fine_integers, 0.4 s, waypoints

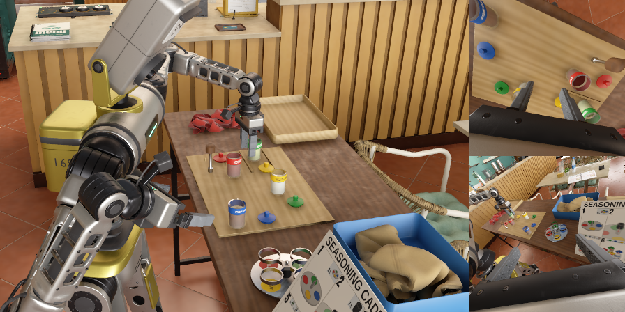R 235 -266 370, 47 74 -48, 80 -59 -12, 110. L 299 435 147, 0 -1 -100, -48 88 -1, 52. Base. Camera 416 -1182 949, -9 89 -46, 99 11 2
23473,-26607,37006,-21038,-9729,-11556,11000,29930,43452,14721,7705,-30429,153,5215,0,0,0

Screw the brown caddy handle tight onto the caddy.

23463,-26620,37040,-21038,-9727,-11565,11000,17146,52208,13409,5706,-30861,124,5215,-8,0,0
